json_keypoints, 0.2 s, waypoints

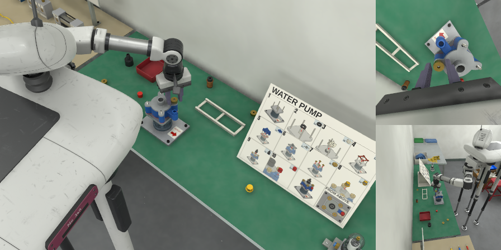R 648 -22 145, -1 1 -100, -76 65 1, 33. Base. Camera -206 -543 1250, 55 30 -78, 47 -88 -1
{"arm": {"points": [648.7, -22.9, 264.6, 668.0, -39.1, 144.4, 628.1, -5.0, 144.8]}, "base": [0.0, 0.0, 0.000]}

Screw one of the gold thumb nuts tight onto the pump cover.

{"arm": {"points": [648.7, -21.9, 264.1, 663.8, -31.3, 144.0, 632.1, -11.1, 144.3]}, "base": [-0.1, 0.0, 0.000]}
